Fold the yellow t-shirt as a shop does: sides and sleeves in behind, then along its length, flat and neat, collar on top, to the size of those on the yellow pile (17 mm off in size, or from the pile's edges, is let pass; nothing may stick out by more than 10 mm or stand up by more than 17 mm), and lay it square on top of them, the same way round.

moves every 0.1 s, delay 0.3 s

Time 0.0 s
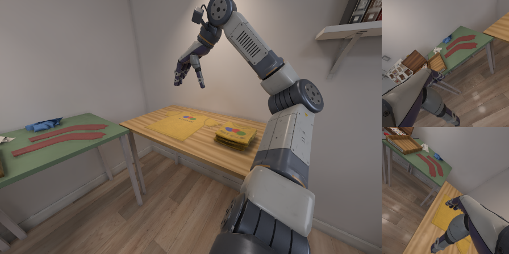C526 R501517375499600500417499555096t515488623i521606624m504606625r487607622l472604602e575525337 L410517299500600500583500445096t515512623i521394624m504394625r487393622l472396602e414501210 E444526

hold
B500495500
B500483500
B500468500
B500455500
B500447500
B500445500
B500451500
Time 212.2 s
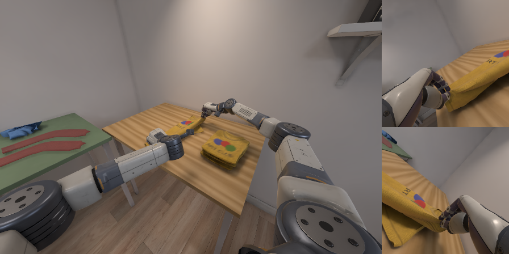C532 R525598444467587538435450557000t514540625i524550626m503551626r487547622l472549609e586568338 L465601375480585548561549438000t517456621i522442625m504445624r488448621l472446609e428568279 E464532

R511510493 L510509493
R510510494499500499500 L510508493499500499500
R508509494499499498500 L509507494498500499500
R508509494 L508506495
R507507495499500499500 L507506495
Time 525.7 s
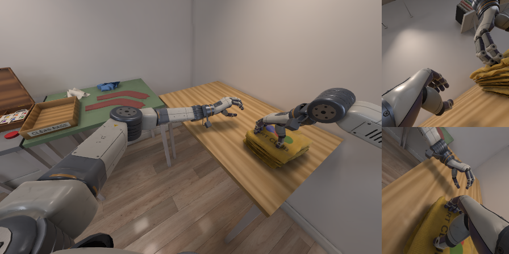C540 R580592340510599501453504588080t515499624i521594626m504595625r487595621l473594607e634552252 L564592388585549517452587490030t515476624i521430626m504431625r487430622l472428609e449568334 E517540

hold
Ri500500499m500501500
R500500500501500501500
R500501500502500501500
R501501500502500501500
R501501499502500502500i500499500
R500500499502500502500
R500500500502500501500
Ri500500501m501500500
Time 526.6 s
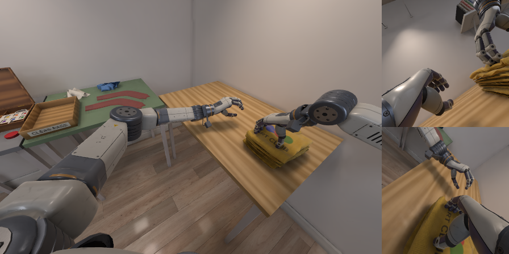C540 R580592340509600503453501588080t515499624i521594625m504595625r487595621l473594607e635553251 L564592388585549517452587490030t515476624i521430626m504431625r487430622l472428609e449568334 E517540

R501501501m500499500
hold
R502501501
R503500501
R503500502t500501501
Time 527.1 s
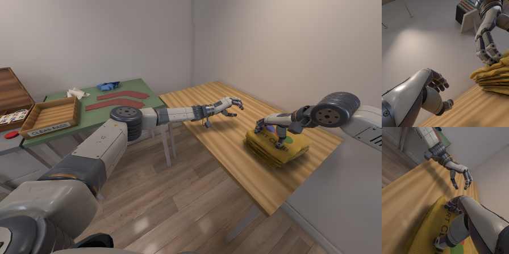C540 R580592340507600505453499588080t515499624i521594626m504595625r487595621l473594607e635554250 L564592388585549517452587490030t515476624i521430626m504431625r487430622l472428609e449568334 E517540

R503500502i500501499
hold
hold
Rt499500500
hold
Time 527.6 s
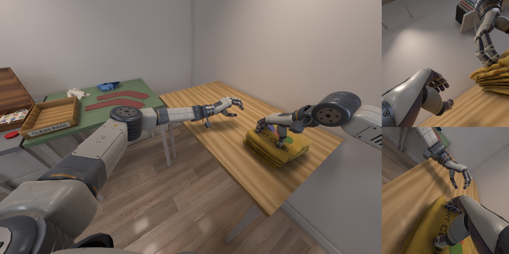C540 R581592341507600505453499588080t515500625i521594625m504594625r487595621l473594607e635554250 L564592388585549517452587490030t515476624i521430626m504431625r487430622l472428609e449568334 E517540

hold
R500497500
R500492500501500501500t499499499
R500488500i500499501
R500487500
R501486502499500500500
R503486505498500500500
R506486508497500500500
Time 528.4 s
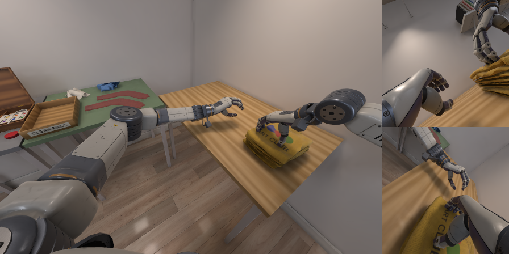C540 R581589341506600506453498588080t515499624i521595625m504594625r487595621l473594607e635553249 L564592388585549517452587490030t515476624i521430626m504431625r487430622l472428609e449568334 E517540

R508486511496501500500t500501500
R510487512496501500500
R510487512496501500500e493490512
R511488512496501500500e493489511
R511488512496500499500
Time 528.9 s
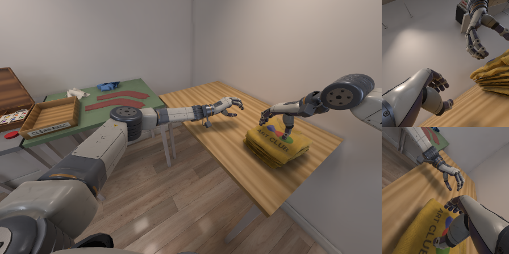C540 R584582344506600502454501589080t515499624i521594626m504594625r487595621l473594607e634550253 L564592388585549517452587490030t515476624i521430626m504431625r487430622l472428609e449568334 E517540

R511489510496500500500
R511489510497501500500
R511490510497501500500
R511492509497501500500
R510493508497501500500
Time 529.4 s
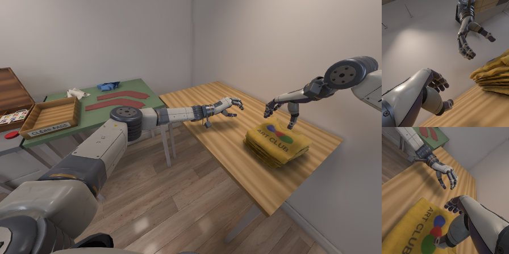C540 R589576350506600494454508589079t515500624i521594626m504594625r487595621l473594607e630546259 L564592388585549517452587490030t515476624i521430626m504431625r487430622l472428609e449568334 E517540

R510494507
R508495506498500500500
R506496505
R503497503
hold
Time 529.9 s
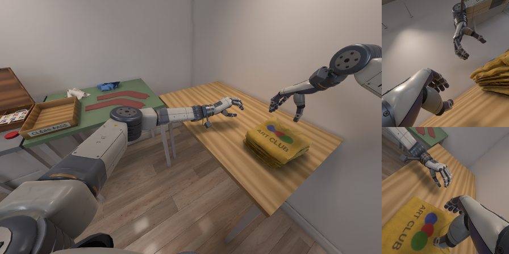C540 R595571354506599489456512589079t515500624i521594626m504594625r487595621l473594607e627544264 L564592388585549517452587490030t515476624i521430626m504431625r487430622l472428609e449568334 E517540

hold
hold
R499501495501500500500t500514500i500490499m500488500r500487500l500488502
R498501490502500499500
R496501485504500499500t500513500i500490500m500488500r500487500l500489501
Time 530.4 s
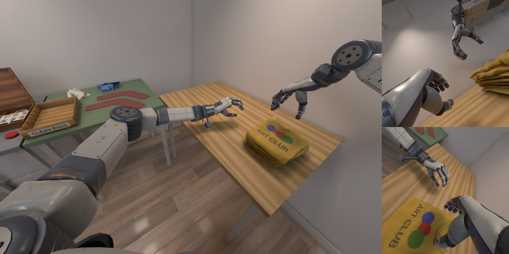C540 R597570355506599488456513589079t515500624i521594626m504594625r487595621l473594607e625543265 L564592388585549517452587490030t515476624i521430626m504431625r487430622l472428609e449568334 E517540

R495501483505499500500t500501500i500498500m500499500l500497500
R494504481505499500500t501506500i500495500m500498500r500495500l500498500
R493506481505499499500t500503500i500495500m500495500l500498500
R492508480505499499500t500504500i500495500m500495500
R492509480504499500500t500502500i500498500m500499500e510503480
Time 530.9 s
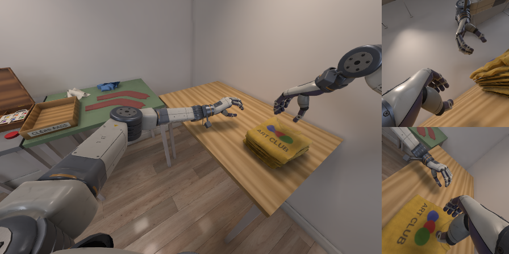C540 R595571349507600494455508589054t515513624i521583625m504582625r488579621l473581609e630544259 L564592388585549517452587490030t515476624i521430626m504431625r487430622l472428609e449568334 E517540

R491511481504499500500t501510499i500495500m500498500
R491512483504499500500t500503500i500498500
R490513485503499500500t500498500
R490514487502500500500i500501500
R490514489501500500500i500501500
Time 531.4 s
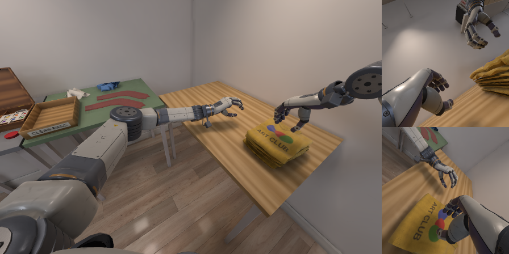C540 R590576339508600503454501589039t516522624i521575625m504577625r488577621l472579609e636547248 L564592388585549517452587490030t515476624i521430626m504431625r487430622l472428609e449568334 E517540

R490514490501500500500m500501500
R491513492
R492513494
R493513496
R495511498
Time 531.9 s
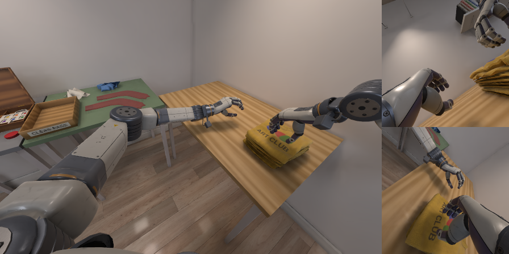C540 R585583333509599506453498589043t515518624i521576625m504576625r488577621l472579609e638550242 L564592388585549517452587490030t515476624i521430626m504431625r487430622l472428609e449568334 E517540

R497506499
hold
hold
hold
R500502500
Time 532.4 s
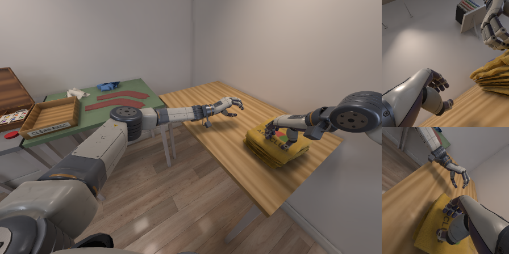C540 R582588331508599506453498588043t515518624i521576625m504577625r488577621l472579609e638552242 L564592388585549517452587490030t515476624i521430626m504431625r487430622l472428609e449568334 E517540

R500504500
R500505500
R500506500500499500500
R500506500
R501506500
R500506500
